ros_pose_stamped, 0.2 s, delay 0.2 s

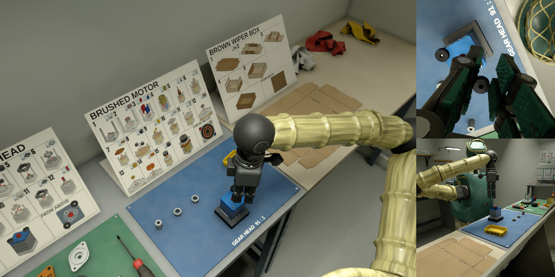R 496 -129 168, 1 0 -100, -89 45 0, 19. Camera 113 147 890, 61 -28 -74, -40 -92 1
pose: {position: {x: 0.4959, y: -0.1292, z: 0.1680}, orientation: {x: -0.522, y: 0.853, z: 0.000, w: 0.003}}
gripper: {position: 0.0187}

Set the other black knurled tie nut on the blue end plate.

pose: {position: {x: 0.4981, y: -0.1291, z: 0.1494}, orientation: {x: -0.522, y: 0.853, z: 0.000, w: 0.004}}
gripper: {position: 0.0133}
